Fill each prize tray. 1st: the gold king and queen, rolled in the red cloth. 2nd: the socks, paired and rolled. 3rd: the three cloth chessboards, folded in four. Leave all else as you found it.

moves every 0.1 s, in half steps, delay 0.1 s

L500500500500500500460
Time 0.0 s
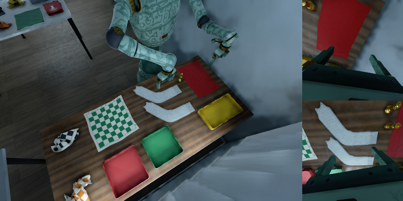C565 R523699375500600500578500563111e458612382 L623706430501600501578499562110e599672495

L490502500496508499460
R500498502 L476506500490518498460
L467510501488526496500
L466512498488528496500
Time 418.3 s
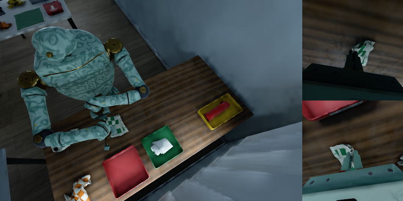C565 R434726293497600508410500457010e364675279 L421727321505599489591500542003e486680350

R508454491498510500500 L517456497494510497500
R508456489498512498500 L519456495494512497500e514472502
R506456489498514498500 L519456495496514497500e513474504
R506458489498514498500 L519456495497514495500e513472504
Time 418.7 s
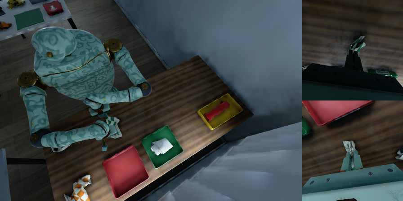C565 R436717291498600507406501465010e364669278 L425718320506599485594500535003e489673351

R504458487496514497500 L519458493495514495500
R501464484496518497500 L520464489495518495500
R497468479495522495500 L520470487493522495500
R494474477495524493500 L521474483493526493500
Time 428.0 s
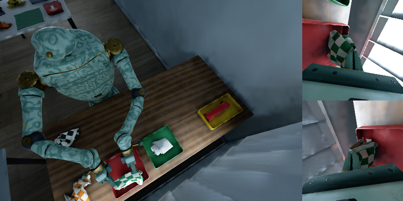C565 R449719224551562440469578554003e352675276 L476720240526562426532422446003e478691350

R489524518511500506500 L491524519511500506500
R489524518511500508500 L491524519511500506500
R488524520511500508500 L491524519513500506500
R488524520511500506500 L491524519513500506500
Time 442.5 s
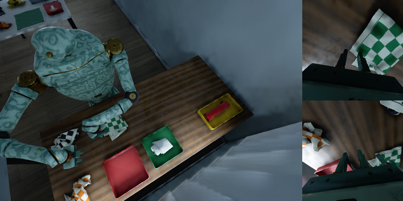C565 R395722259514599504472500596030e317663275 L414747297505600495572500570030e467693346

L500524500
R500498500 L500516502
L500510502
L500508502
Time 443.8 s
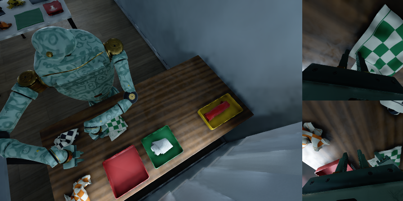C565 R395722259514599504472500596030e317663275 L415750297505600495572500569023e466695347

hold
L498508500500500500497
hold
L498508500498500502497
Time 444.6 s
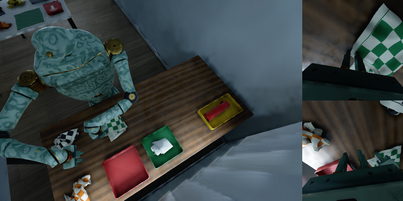C565 R395722259514599504472500596030e317663275 L415750297506600495572499570014e466695347

hold
L500508502500500502497
hold
L500508500500500500497
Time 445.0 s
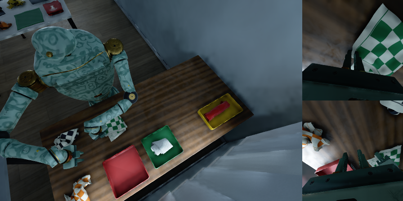C565 R395722259514599504472500596030e317663275 L414750297505600495572500570009e466695347

hold
L498508500498500500497
hold
L500506502500500502500
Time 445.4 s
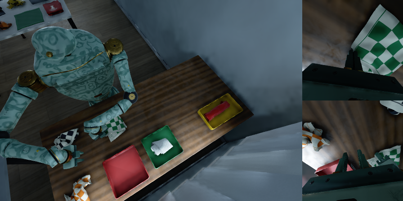C565 R395722259514599504472500596030e317663275 L414750297506600495572500570002e466695347

hold
hold
L502474511498506500505
L503442519498514498500
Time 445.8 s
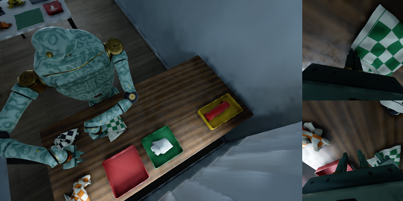C565 R395722259514599504472500596030e317663275 L414750297505600495572500569002e467695347

L506438523498520498500
R501500504 L508454526498524498500e524484502
R516504515500502500500 L509466528498528498500
R530510527e525500494 L511472528498530498500
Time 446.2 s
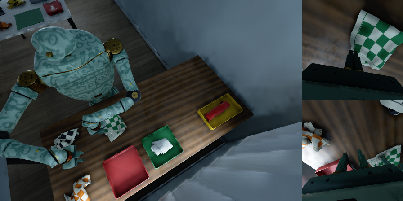C565 R395722259514599504472500596030e318663275 L416739302505600492582501557002e473690347

R537512535500502502500 L513476529498528498500
R537512535500504500500 L513480529500528500500
R535514532 L515484529500530500500
R537514533500502500500 L515486529498530498500
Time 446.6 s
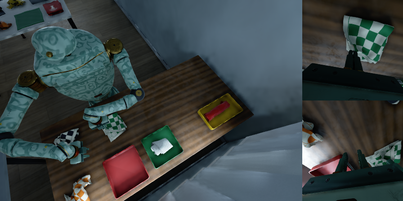C565 R403725266514599503474500597030e325664274 L419734308504599490593501538002e480689350

R537514533500502502500 L515488531498528498500
R535516532500502502500 L517492531500528500500
R535516532 L517494529500530500500e524514524
R537516533500502500500 L515496529498530500500
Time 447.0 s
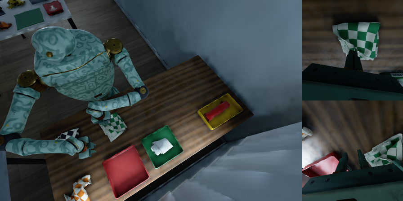C565 R410728272512599503475500597030e331666273 L422732314502599488598500519002e484689353

R537516533 L515496529498528500500
R535516532500502502500 L517496529498528500500
R535516532500502502500 L519498532498530500500
R537516533 L519498532498530500500
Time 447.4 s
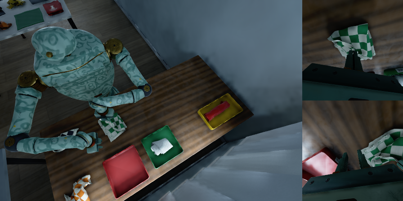C565 R419732280511599503477500597030e342670274 L426731320499599486600500494002e491692360

R537516531500502500500 L519498530500528500500
R535516530 L521498530500528500500e523514534
R535516530500502502500 L521500532498530500500
R535514530 L519500530498528500500
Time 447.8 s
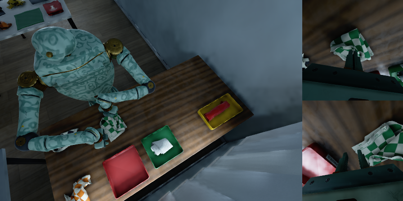C565 R427736286511599503478499598030e351673275 L431731327495599485596500472002e496695368

R521508518 L511498518500516500500
R505502507 L503498507
hold
hold
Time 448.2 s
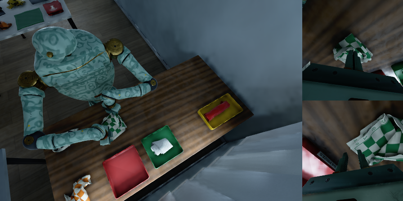C565 R431737290510599503479500598030e354674276 L433730330494599486593500463002e498695370

hold
R500500500
R500500500
R504506501497500504500 L500500502
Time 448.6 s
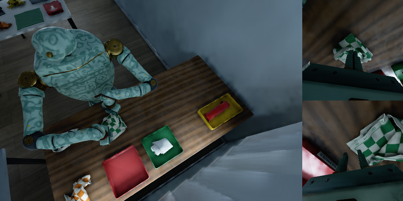C565 R431738290510599503479500598030e354674276 L433730330494599486593500463002e498695370

R512524498491500515500
R517538497489502518500
R510542500492500511500
R502538500
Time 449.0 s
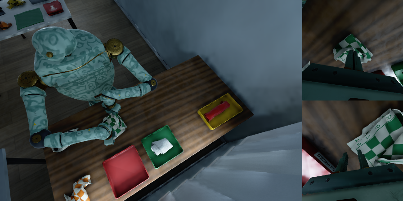C565 R434744289501600497479503598030e361674278 L433731330494599486593500463002e498695370

R498526500
R500516502
R500510502
R500506500
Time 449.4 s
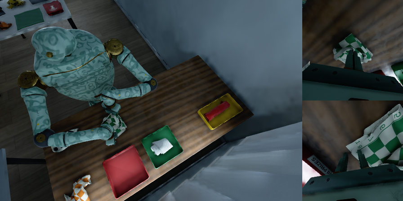C565 R434749289501600497479503598030e363678279 L433731330494599486593500463002e498695370

R498504500
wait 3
R500506500
hold
hold
R498506500498500500497
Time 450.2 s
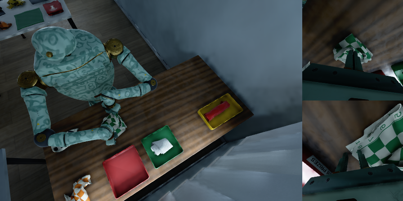C565 R434749289501600497479503598030e363678280 L433731330494599486593500463002e498695370

hold
R500506500500502500497
hold
R498506498498500500497
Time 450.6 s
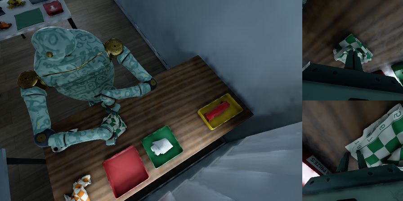C565 R434749289500600497479503598025e363678280 L433731330494599486593500463002e498695370

hold
R498506498498500500497
hold
R498506498500500500497
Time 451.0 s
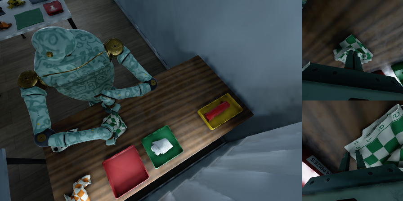C565 R434749289500600497479503598020e363678280 L433731330494599486593500463002e498695370

hold
R498506498498500500497
hold
R498506500498500500497
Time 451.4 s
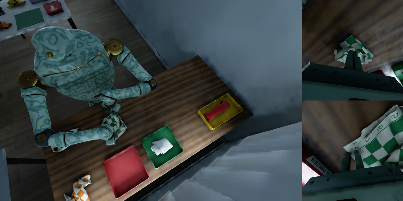C565 R434749289500600497479503598015e363678280 L433731330494599486593500463002e498695370

hold
R498506498500500500497
hold
R498506500498500500497
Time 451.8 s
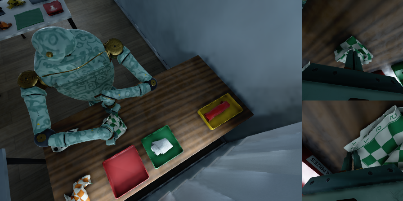C565 R434749289500600497479503598008e363678280 L433731330494599486593500463002e498695370

hold
hold
hold
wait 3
R494476499502498498497 L514474498498510500500
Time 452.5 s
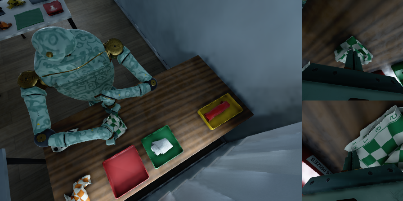C565 R434749289501600496479504598003e363678280 L433731330494599486593500463002e498695370

R488446498503494494500 L531450497496520499500
R486430498503492492500 L537442496494524499500
R486430498503492494505 L533446495494524499500e524472514
R485432495501490494500e470456485 L532448491492522497500e519474509
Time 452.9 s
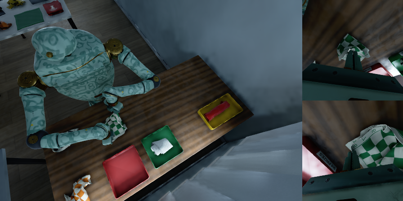C565 R431738289505600498474503597002e359673277 L439721330492598483587498450002e503689372

R481434495497486491500 L530450489491522494500e515472505
R477434494493482491500 L526452490489522492500e513474504
R475436492489480490500 L524456490489520492500
R473438491489480490500 L526458490489520492500
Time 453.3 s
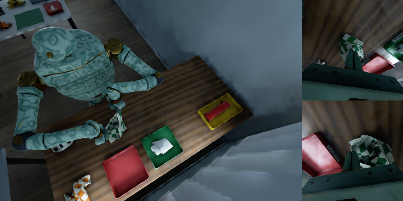C565 R426722287513599495462510592002e349662273 L446709327493597477576490436002e507682374

R471438491489478490500 L526458488489520492500
R471438491489478490500 L522458488489522492500
R471438489490480488500 L523458486487522492500
R471438489490480488500 L523458486487520492500
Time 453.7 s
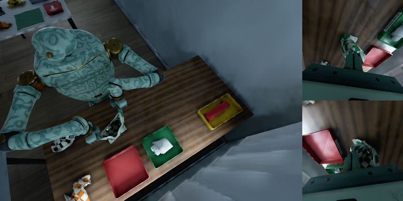C565 R421711285521597490451519585002e340657272 L451701324494595471566481427002e509679376

R476440488488478490500 L522456488489520492500e505492505
R480440486487478492500 L523456486489520490500
R484442487487480492500 L523458486488520490500
R484442485485480491500 L523456484488520490500
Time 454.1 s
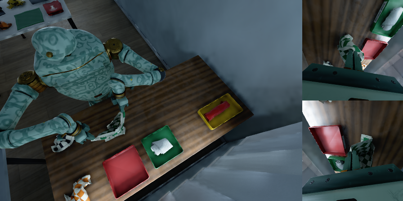C565 R416697282530594486440530574002e329651273 L456692321495593463552471420002e510676377

R484442485485480493500 L523456484488518490500
R486442486485480493500 L523456484488518488500
R486444487485480493500 L525456484488518488500
R486444487485480493500 L523456484488518488500e499496496
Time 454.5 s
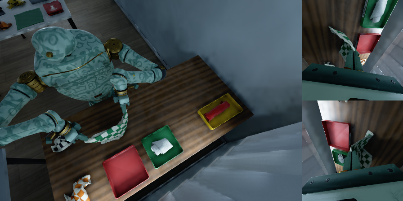C565 R412684279539590480431543558002e320645275 L462681317497589455536459416002e511673377

R488444488485480493500 L521456483488518488500e497500493
R488446488485480495500 L521456483488520488500e497498493
R490446488485480495500 L521454481488520490500
R492446488485480493500 L521454481488518490500
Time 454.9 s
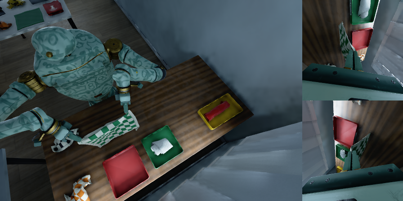C565 R410672276546586476425551541002e314641278 L466672313497585448519449416002e511672376

R491450490485482493500 L521458483488516488500e502486498
R493468495491490494500 L512474490493510493500e504488503
R496488499496496497500 L505490497e502494502
L500500500498500500500e502500502
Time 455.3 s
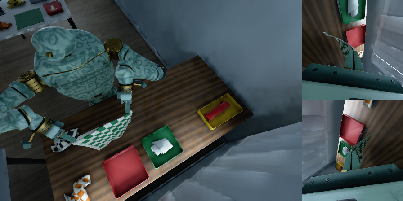C565 R408665275551582474424557531002e311640279 L469666310497583444510444418002e511670375

Re500494502 Le500502500
hold
L500498502
R500500502
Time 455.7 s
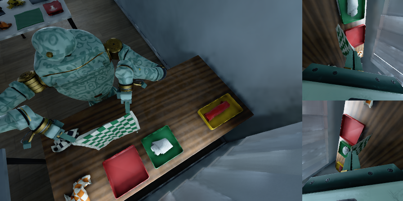C565 R408665275551582474424557531002e311639280 L469666310497582443510443418002e511670376

hold
hold
L502498500
hold
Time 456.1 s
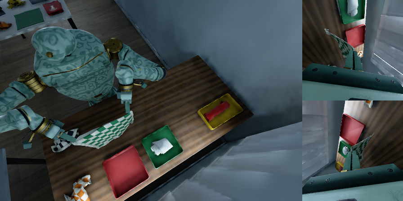C565 R408665275551582474424557531002e311639280 L469666310497582443510444418002e511670376

hold
hold
hold
hold
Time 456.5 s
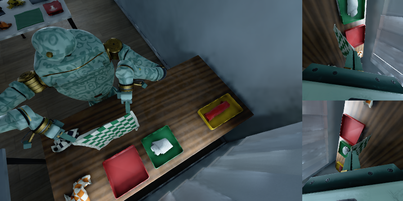C565 R408665275551582474424557531002e311639280 L470666310497582443510444418002e511670376

hold
hold
hold
hold
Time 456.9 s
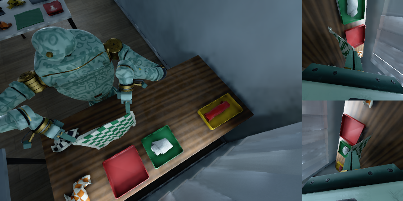C565 R408665275551582474424557531002e311639280 L470666310497582443510444418002e511670376

hold
hold
hold
hold
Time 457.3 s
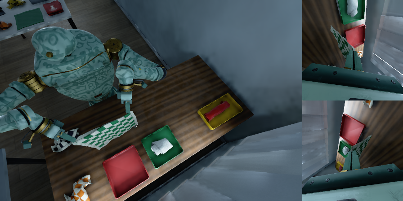C565 R408665275551582474424557531002e311639280 L470666310497582443510444418002e511670376

hold
hold
hold
hold
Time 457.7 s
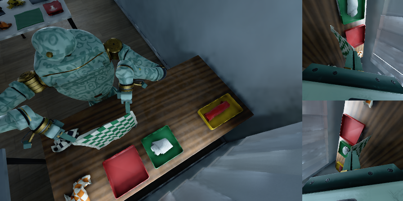C565 R408665275551582474424557531002e311639280 L470666310497582443510444418002e511670376

hold
hold
hold
hold
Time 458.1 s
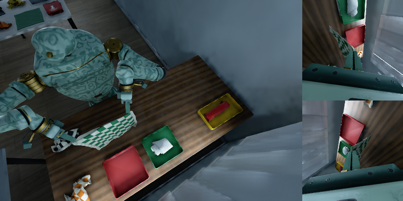C565 R408665275551582474424557531002e311639280 L470666310497582443510444418002e511670376

hold
hold
hold
hold
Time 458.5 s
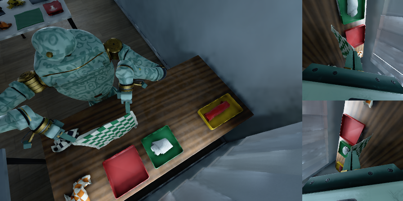C565 R408665275551582474424557531002e311639280 L470666310497582443510444418002e511670376

hold
hold
hold
hold
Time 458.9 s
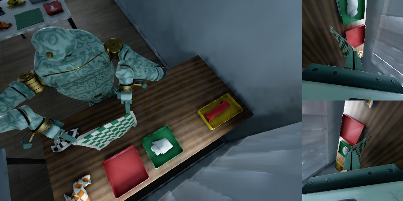C565 R408665275551582474424557531002e311639280 L470666310497582443510444418002e511670376

hold
hold
hold
hold
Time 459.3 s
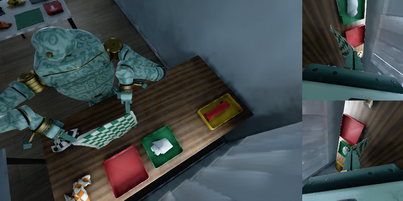C565 R408665275551582474424557531002e311639280 L470666310497582443510444418002e511670376

hold
hold
hold
hold
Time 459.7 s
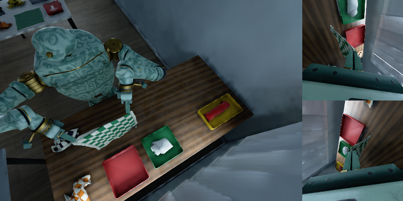C565 R408665275551582474424557531002e311639280 L470666310497582443510444418002e511670376

hold
hold
R505506483 L505506485
R510512465 L512512467
R513516458 L515514460
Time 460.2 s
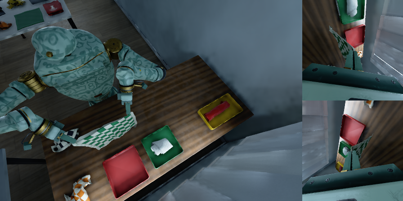C565 R410666271551582475424557531002e312640279 L471667307497582443510444418002e510672374

R510514463 L512514464500500500500
R501514484504502503500 L502514486504500501500
R489516506507504505500 L493516507508500503500
R482518521511506506500 L484516522510500504500
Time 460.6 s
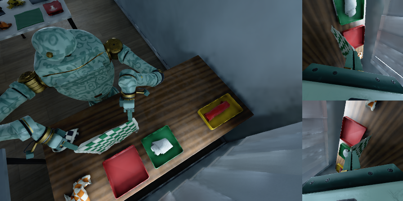C565 R411669267550584476423555533002e313642278 L472671302496584445511446417002e508675372

R481518527513506506500 L481518527510498504500e507496509
R479518529513506506500 L479518529512498504500e507496509
R479520531513506506500 L479520529513500506500
R481520529513508506500 L481520529513500506500
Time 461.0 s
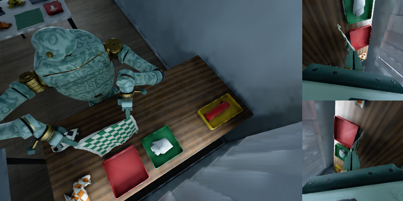C565 R406674272545587482423548541002e311643279 L468675308494587452513453413002e509674373

R483520530513508508500 L483520530513498506500
R483520530515508509500 L483520530513496506500
R483520530515508507500 L483520530513496506500
R483520530513508506500 L483520530513498506500
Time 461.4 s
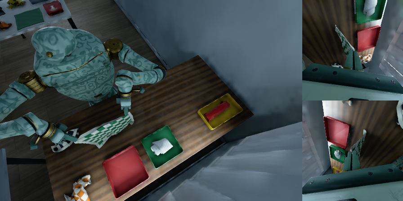C565 R402679279539592489423538552002e310644279 L464680315490592461517463409002e511672377

R483522530513506508500 L483522530513498506500
R483524528513506508500 L485524528513496506500
R486526524513506508500 L485526526513496506500e501512506
R486528524513506508500 L486526524513496506500
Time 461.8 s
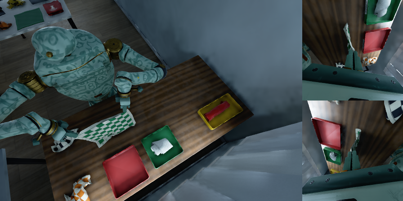C565 R399684285533594496424529559002e309646279 L460685321487594469521473406002e512673379

R485528526513506508500 L486528524513496506500
R485526526511506508500 L486528524511496506500
R486528524511506508500 L486528524513496506500
R486528524512506510500 L488528524513494504500
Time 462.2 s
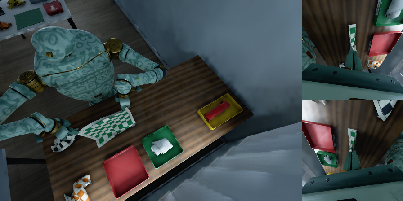C565 R396691290528596503426519564002e309648278 L457692326483596478525482405002e512675380

R486528524512506510500 L486528524513496504500
R486528524512508510500 L486528524513496506500
R486530524511508508500e498506500 L488530524513496506500
R486530522511506508500 L488530522513494504500
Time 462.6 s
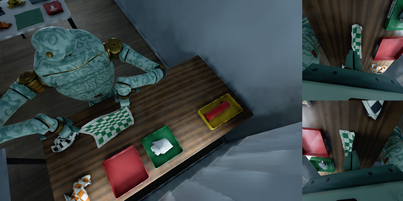C565 R393696294522597510428509569002e310650278 L455697330480597486529492405002e512676382

R486530522511506510500 L488530520513494504500
R486530522511506510500 L488530520512494504500
R488530522511506508500 L488532522512494504500
R488530520511508508500 L488530522513494504500e495524507
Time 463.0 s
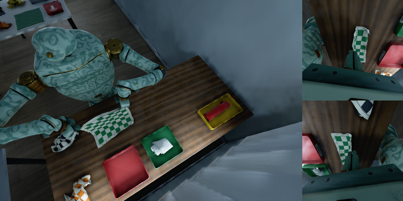C565 R390704300516597518432498573002e310654278 L452705335477597495534503406002e512680384

R486530520511506510500 L488530522513494504500e493524507
R486530522511506510500 L486530522513494504500
R488530522509506510500 L488530520512496504500
R492518513505504505500 L494518513508498503500
